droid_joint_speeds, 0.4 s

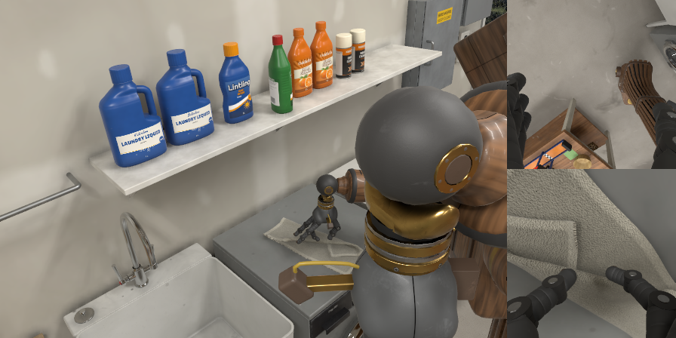R joints 0 39 101 40 -95 -7, 456 -439 71, 6 0 -100, 97 24 6, 30, tips 0 -25 145, 23 103 129, 0 23 146, -23 103 129. L joints -13 144 44 -39 115 -117, 425 601 761, 0 0 -100, 0 -100 0, 126, tips 0 76 145, 23 -74 147, 0 -74 147, -23 -74 147. Torso joints 892. Camera 492 857 1129, 14 -86 -50, -99 -10 -10

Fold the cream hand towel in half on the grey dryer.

[-0.20, -0.14, 0.07, -0.15, -0.01, 0.32, 0.76, 0.000, 0.000, 0.000, 0.000, 0.000, 0.000, 0.000, 0.000, 0.000, 0.000, 0.000, 0.000, 0.00, 0.00, 0.00, 0.00, 0.00, 0.00, 0.00, 0.000, 0.000, 0.000, 0.000, 0.000, 0.000, 0.000, 0.000, 0.000, 0.000, 0.000, 0.000, 0.000]
